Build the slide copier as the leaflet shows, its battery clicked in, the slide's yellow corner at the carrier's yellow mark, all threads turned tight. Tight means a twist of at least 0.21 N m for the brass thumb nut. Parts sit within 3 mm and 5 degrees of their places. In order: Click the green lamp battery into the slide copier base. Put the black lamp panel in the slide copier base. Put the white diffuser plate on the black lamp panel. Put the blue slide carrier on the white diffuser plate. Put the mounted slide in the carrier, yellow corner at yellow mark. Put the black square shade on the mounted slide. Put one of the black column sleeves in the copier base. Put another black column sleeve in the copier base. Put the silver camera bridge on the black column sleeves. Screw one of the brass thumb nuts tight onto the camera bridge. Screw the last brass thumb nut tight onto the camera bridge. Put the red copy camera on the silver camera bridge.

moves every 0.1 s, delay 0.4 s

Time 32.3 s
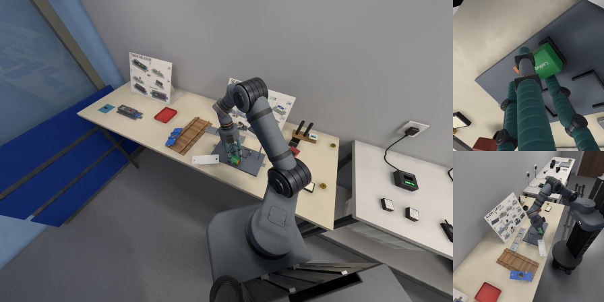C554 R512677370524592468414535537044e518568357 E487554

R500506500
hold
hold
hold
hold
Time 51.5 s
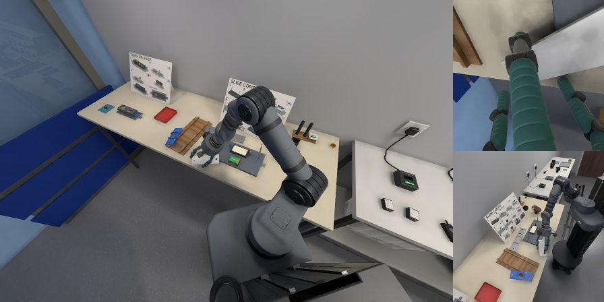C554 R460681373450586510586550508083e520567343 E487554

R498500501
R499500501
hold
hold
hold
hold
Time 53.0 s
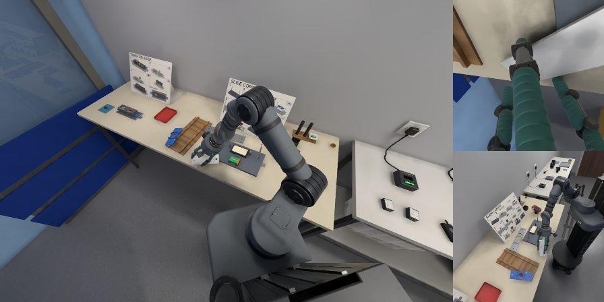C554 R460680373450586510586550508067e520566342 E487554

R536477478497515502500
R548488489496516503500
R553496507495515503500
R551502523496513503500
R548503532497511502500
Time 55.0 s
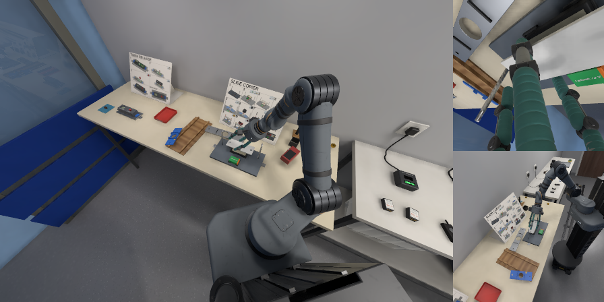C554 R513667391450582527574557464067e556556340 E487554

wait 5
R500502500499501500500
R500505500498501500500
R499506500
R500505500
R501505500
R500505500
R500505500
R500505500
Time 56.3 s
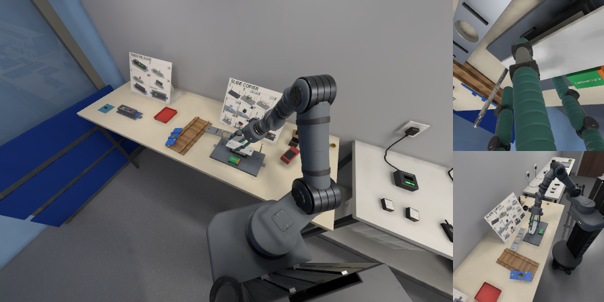C554 R513669391450583525574556462067e556558341 E487554

hold
hold
R500500500
hold
hold
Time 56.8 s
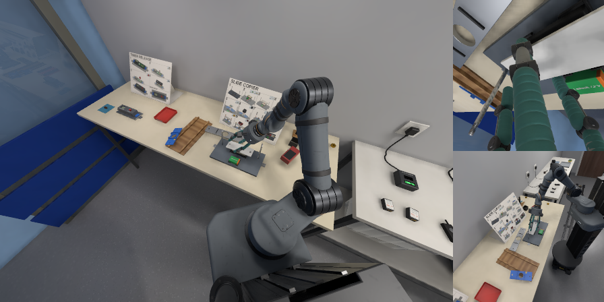C554 R513672391450583525574556462067e556560343 E487554

hold
R500504500
R500507500
R500507500
R500506500
R500504500
R500503500
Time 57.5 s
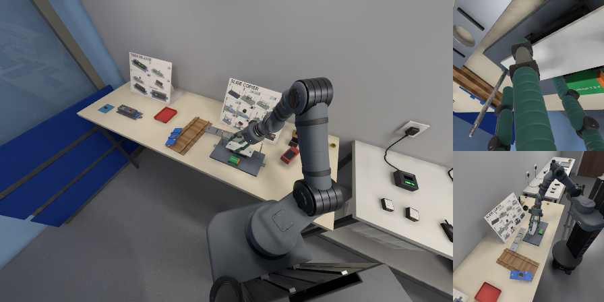C554 R513673391450583525574556462067e556561343 E487554

hold
hold
hold
R500501500500500500510
hold
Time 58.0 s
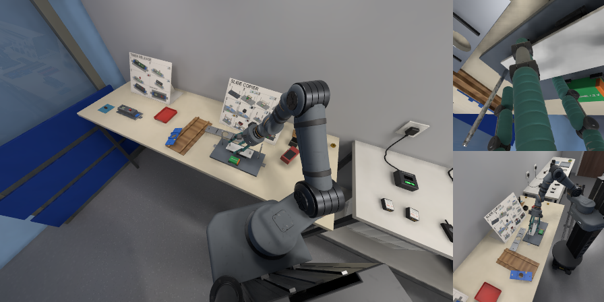C554 R513676392450583525574556462067e556563344 E487554

hold
hold
hold
hold
R504491498
R508479495500500500506
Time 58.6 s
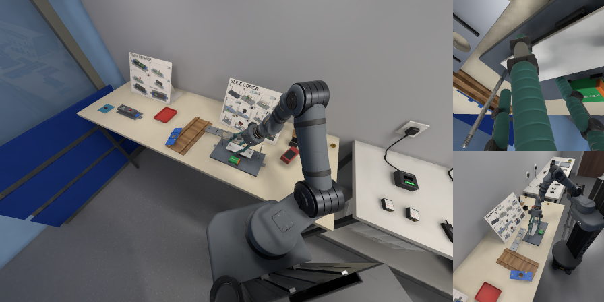C554 R513676392450583525574556462077e556563344 E487554

R510465494
R506455496502498498500
R488453500509489492500
R468458505516479485500
R454469508521472480500
R449479511523469477500
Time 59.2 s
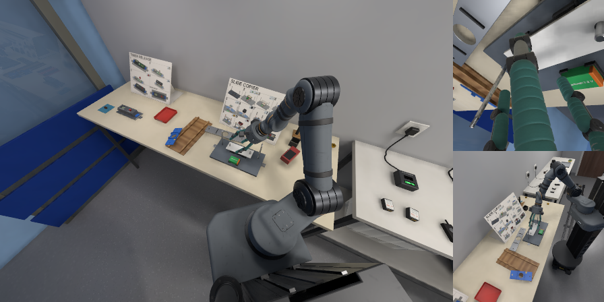C554 R516664390450583526574556462083e558552336 E487554

R454487511520471477500
R459493509517475480500
R462496508515477481500
R464497507513478480500
R464498507512479480500
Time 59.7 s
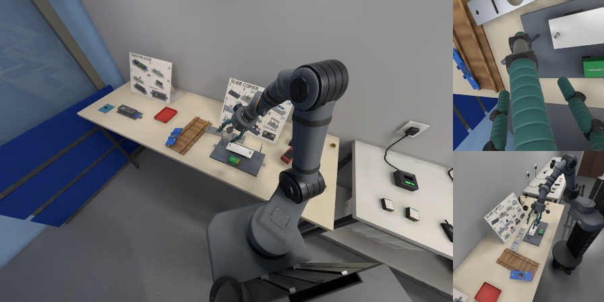C554 R496646393464586536593531518083e539542327 E487554

R464499507513479479500
R462498508513476476500
R458497509513474473500
R454497511513472470500
R449497512512470467500
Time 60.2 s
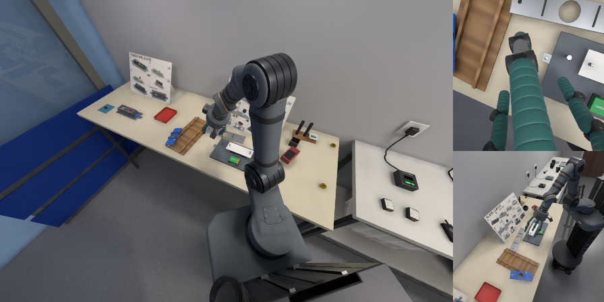C554 R475644397478587545579489560083e511540325 E487554

R446498513511469465500
R445501512510469463500
R444504511508469462500
R443507510506470461500
R446513510505473463500
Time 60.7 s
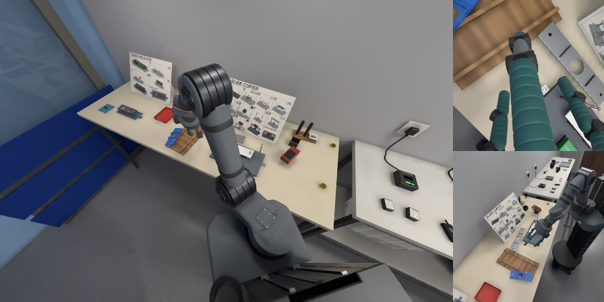C554 R450644402496583556519446582083e480548325 E487554

R452520509503476466500
R459525507502480470500
R469533505501485477500
R479537504501490484500
R490531503501495492500
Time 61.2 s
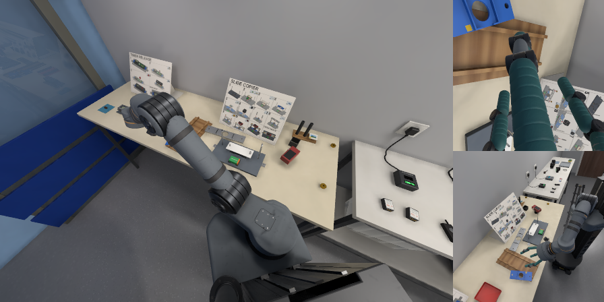C554 R421648408517572568437455564083e449572328 E487554

R496521501
R499510500
hold
R500501501500499500500
hold
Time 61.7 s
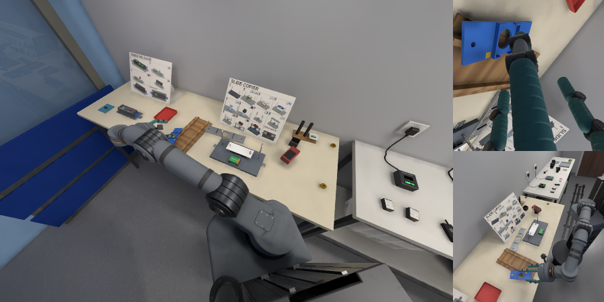C554 R409665410526564572415479549083e438598329 E487554

R500500500
R500502500
R500510504500499501500
R501518509
R503521511499499500500
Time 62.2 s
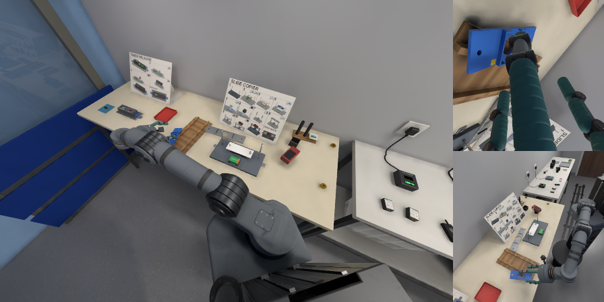C554 R409666410525564573415479548083e438598329 E487554

R503519510
R502514508500499501500
R501509505
R501506503
R499504502
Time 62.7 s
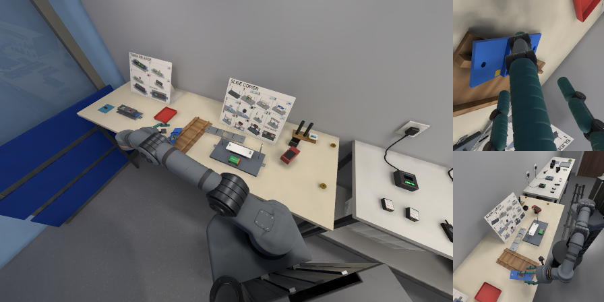C554 R410674414524565572415479547083e439605332 E487554

hold
R500500501
hold
hold
R500500500500500500475
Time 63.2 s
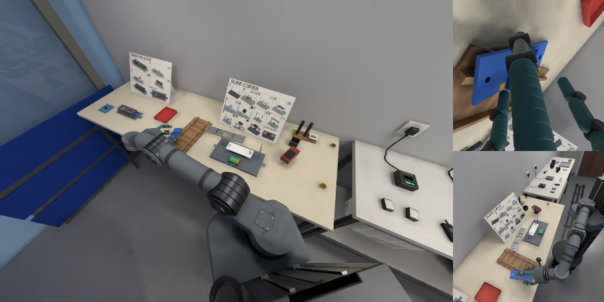C554 R410678416523565573414478547083e440608333 E487554

R500500501
hold
hold
hold
hold
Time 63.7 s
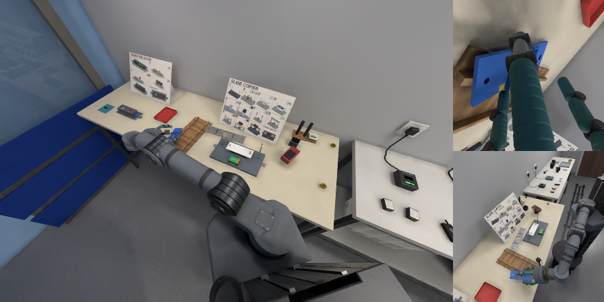C554 R410678416523565573414478547080e440608333 E487554

hold
hold
R500491499
R502481498499501500500
R509474493497506503500
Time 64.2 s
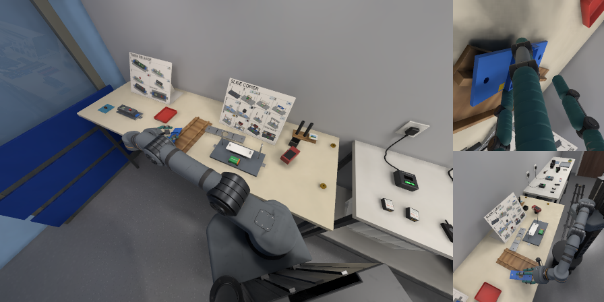C554 R410678417523565573414478547068e440608333 E487554

R517474486495513506500
R527478478493520508500
R534484472492526509500
R538489468492530509500
R540493466493533507500
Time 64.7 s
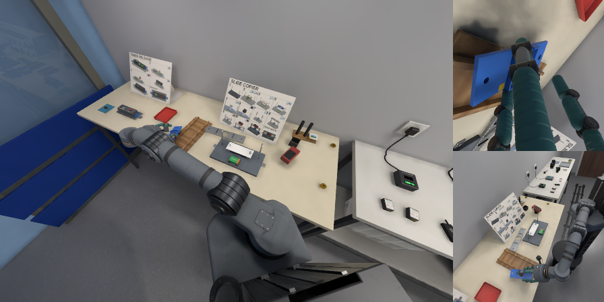C554 R413670414525568569418476552068e441597333 E487554

R541496465494535505500
R541498464495535502500
R541499465496535499500
R540500465498535497500
R540502465499535494500
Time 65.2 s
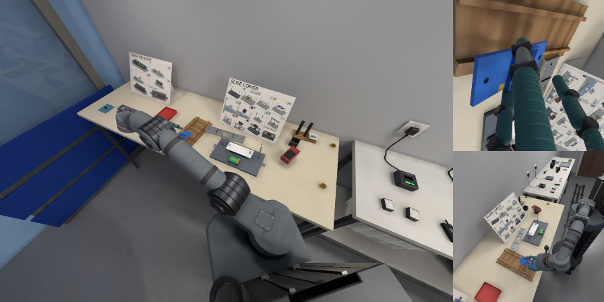C554 R431662398542581541461475588068e446584335 E487554

R541503465500534491500
R541505466502534489500
R540507466503532487500
R537511467503529485500
R533516470503526484500
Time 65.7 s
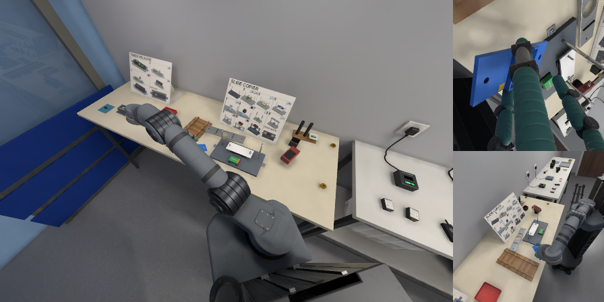C554 R453662379560580504522478595068e451584340 E487554

R525523478503519487500
R517527486502512491500
R508524493501506496500e499523503
R502518498
R499510500
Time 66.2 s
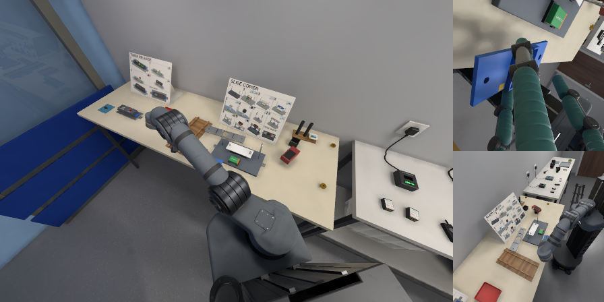C554 R473668362572563472561462570068e454593347 E487554

hold
R500500500500500500500
hold
hold
R500502500
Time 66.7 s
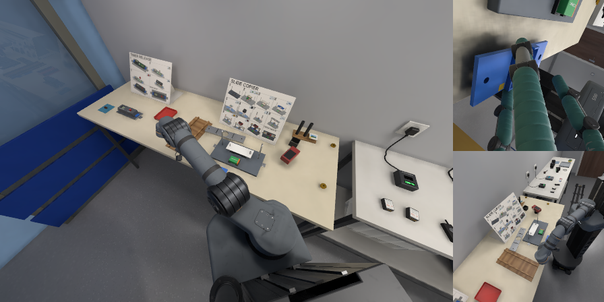C554 R476678359573559467563457564068e453600348 E487554

R500504501
R500504500
R500504500
R500505500
R500505500
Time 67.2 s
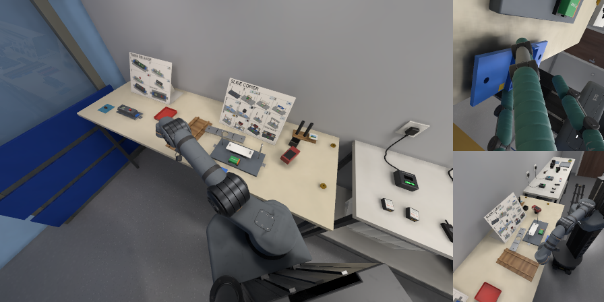C554 R476679359573559467564457564068e453601348 E487554

R500505500
R500500500
hold
hold
hold
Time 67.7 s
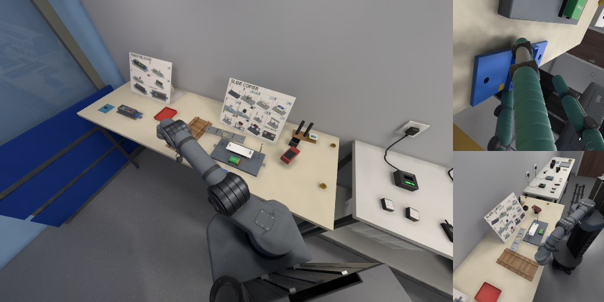C554 R476681359573559466564458565068e453603348 E487554

hold
hold
R500500500500500500511
hold
hold
hold
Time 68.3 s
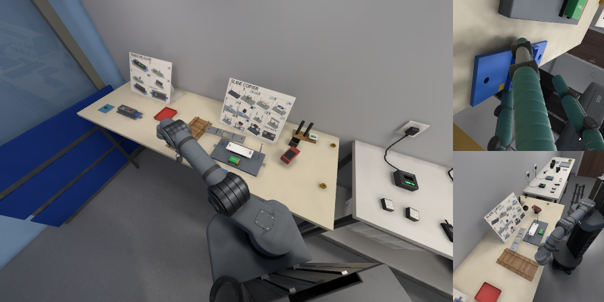C554 R476681359573559467564458564068e453603348 E487554

R500500501
hold
hold
hold
R494492502
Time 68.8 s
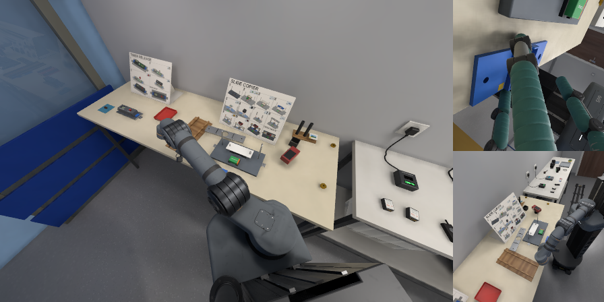C554 R476681359573559467564458564079e453603348 E487554

R488484505501500500504
R485474506502500501500
R486469506503502502500
R494478503509505507500
R503491500515508512500
R505498496517510515500
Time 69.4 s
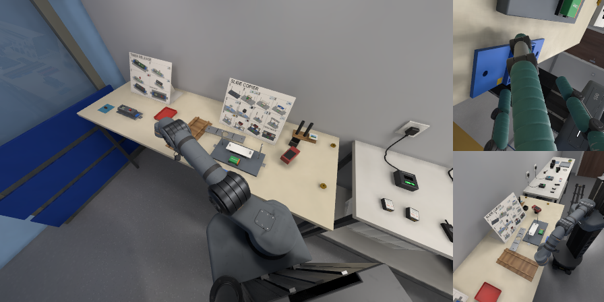C554 R473676361573560467564457564082e453600348 E487554

R504500496518512517500
R504501498518513518500e527457470
R504501498517514518500
R504500498516515519500
R504501499515515520500
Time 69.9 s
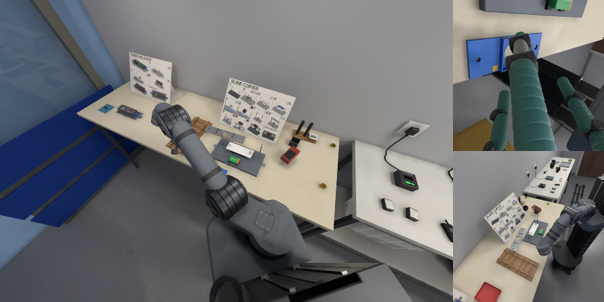C554 R471669362555579475579459544083e461574339 E487554

R504502499513515520500
R503501498512515520500
R502501498510515522500
R502501498509515523500
R503500499508516523500
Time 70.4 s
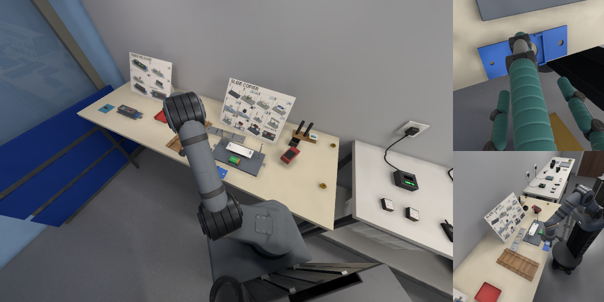C554 R473669360517598493598483508083e478557323 E487554

R503500499506516523500
R503500500505514523500e531510487
R502499500504513522500
R503498501503511518500
R503499502502507513500
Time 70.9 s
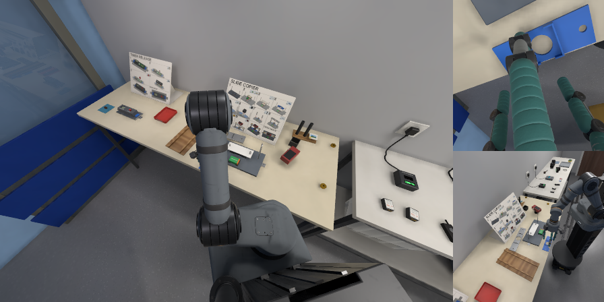C554 R475670359477597512594525478083e495552313 E487554

R501500501501503507500
hold
hold
R499500500500500500500
hold
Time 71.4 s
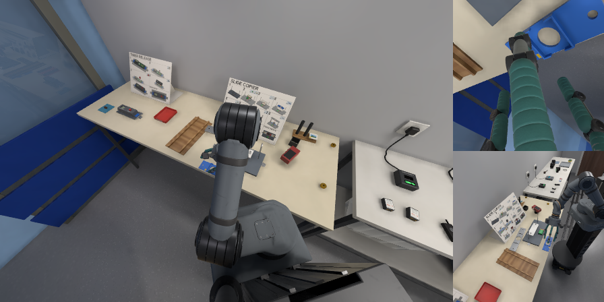C554 R477669359451584524575555464083e506557310 E487554

hold
R498507502
R495515504500501500500
R493520506
R493520506
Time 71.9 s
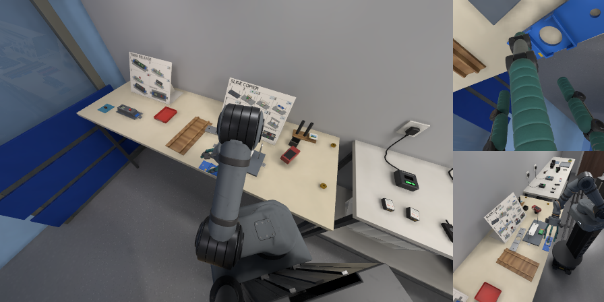C554 R477669359450583525575556463083e506557310 E487554

R495517504e498510514
R497511503e499507512
R498507502e500506507
R498505501
hold
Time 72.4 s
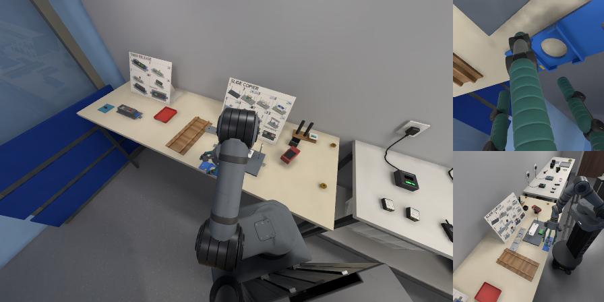C554 R474678361450583525574555463083e506564317 E487554

hold
R500500500
hold
R500500500500500501475
hold
